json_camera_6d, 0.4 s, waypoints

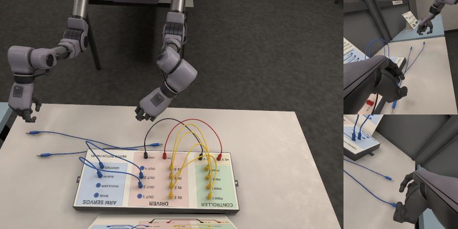R -523 4 901, -5 61 79, -11 78 -61, 14, tips 15 25 108, 23 65 109, 5 44 75, -11 40 66, -27 37 60. L -99 -7 885, -26 43 86, 73 -49 47, 19, tips 16 -32 123, 22 -65 124, 5 -66 124, -11 -40 64, -27 -38 58. Base. Camera 839, 4 -61 -79
{"right": {"position": [-0.523, 0.004, 0.901], "rotation": [0.992, 0.121, -0.029, -0.113, 0.781, -0.614], "gripper": 0.014, "thumb": [0.015, 0.025, 0.108], "index": [0.023, 0.065, 0.109], "middle": [0.005, 0.044, 0.075], "ring": [-0.011, 0.040, 0.066], "little": [-0.027, 0.037, 0.060]}, "left": {"position": [-0.099, -0.007, 0.885], "rotation": [-0.626, -0.757, 0.187, 0.735, -0.492, 0.467], "gripper": 0.019, "thumb": [0.016, -0.032, 0.123], "index": [0.022, -0.065, 0.124], "middle": [0.005, -0.066, 0.124], "ring": [-0.011, -0.040, 0.064], "little": [-0.027, -0.038, 0.058]}, "base": [0.000, 0.000, 0.000]}

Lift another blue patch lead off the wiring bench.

{"right": {"position": [-0.571, 0.039, 0.942], "rotation": [0.993, 0.115, -0.027, -0.107, 0.782, -0.614], "gripper": 0.012, "thumb": [0.015, 0.027, 0.108], "index": [0.023, 0.064, 0.109], "middle": [0.005, 0.044, 0.074], "ring": [-0.011, 0.041, 0.066], "little": [-0.027, 0.037, 0.060]}, "left": {"position": [-0.110, 0.006, 0.911], "rotation": [-0.618, -0.765, 0.184, 0.744, -0.492, 0.451], "gripper": 0.032, "thumb": [0.015, -0.023, 0.124], "index": [0.022, -0.070, 0.125], "middle": [0.005, -0.070, 0.125], "ring": [-0.011, -0.040, 0.066], "little": [-0.027, -0.038, 0.059]}, "base": [0.000, 0.000, 0.000]}
